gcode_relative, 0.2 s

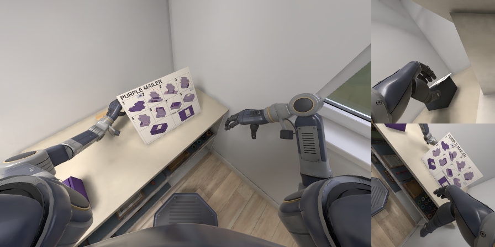R 398 -241 184, 0 0 -100, 42 91 0, 96, tips 15 -12 123, 21 106 124, 4 106 125, -12 107 122, -28 104 102. L 650 355 84, 77 -35 -53, -48 22 -85, 32, tips 15 -23 125, 21 -70 125, 4 -71 125, -12 -71 122, -28 -73 109. Base. Head 0 54. Camera 106 1 650, 59 0 -81, 0 -100 0

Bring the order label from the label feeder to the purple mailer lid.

T2 G91 G1 X6.8 Y-6.5 Z-1.8 A0.0 B0.0 C0.0 S32.7
